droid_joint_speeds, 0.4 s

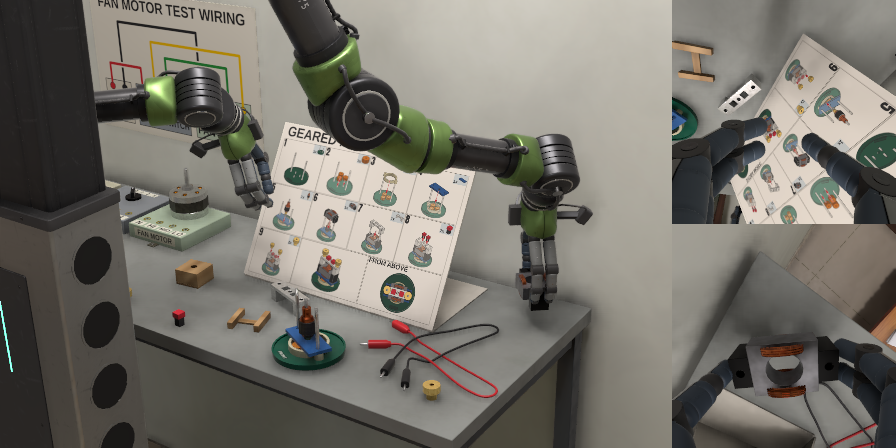R joints 33 18 55 42 -66 92, 528 -429 68, 0 0 -100, -78 -63 0, 84, tips 0 -51 145, 12 51 146, -12 51 146. L joints -50 -18 111 -46 -67 -91, 373 6 183, 27 -20 -94, 89 43 16, 30, tips 0 24 146, 12 -23 146, -12 -24 146. Torso joints 832. Base. Camera -932 -1118 855, 74 55 -39, 59 -81 -4

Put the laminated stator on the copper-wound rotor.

[0.00, -0.01, 0.02, 0.00, -0.01, 0.00, 0.45, 0.000, 0.000, 0.000, 0.000, 0.000, 0.000, 0.000, 0.000, 0.000, -0.01, -0.01, 0.01, 0.00, 0.00, 0.01, 0.76, 0.000, 0.000, 0.000, 0.000, 0.000, 0.000, 0.000, 0.000, 0.000, 0.000, -0.005, 0.003, -0.019]
